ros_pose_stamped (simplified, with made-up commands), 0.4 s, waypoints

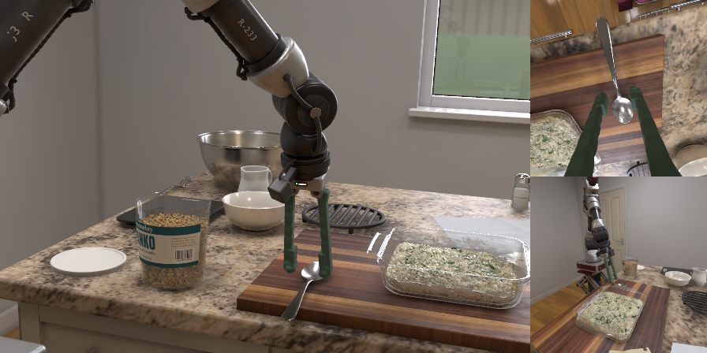R 482 -343 61, 25 0 -97, 0 100 0, 36. Camera -476 -583 415, 93 30 -22, 32 -95 3
pose: {position: {x: 0.4823, y: -0.3433, z: 0.0613}, orientation: {x: 0.001, y: 0.992, z: 0.002, w: 0.125}}
gripper: {position: 0.0363}

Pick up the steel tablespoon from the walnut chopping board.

pose: {position: {x: 0.4826, y: -0.3439, z: 0.0325}, orientation: {x: 0.001, y: 0.991, z: 0.001, w: 0.131}}
